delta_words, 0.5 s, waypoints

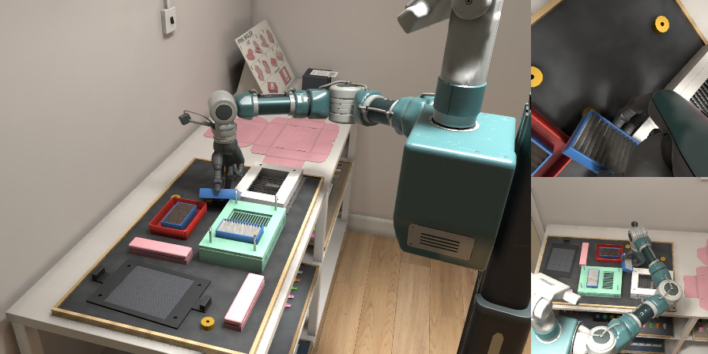R -107 677 1176, -3 80 -59, 14 59 79, 50, tips 16 14 124, 24 79 125, 6 79 125, -10 40 63, -21 39 57. Base. Camera 743, 1 48 88, 100 -2 0

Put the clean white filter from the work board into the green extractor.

R up 28 close 15t501513498i499494499m500493498r500500495l500501496 B500499500
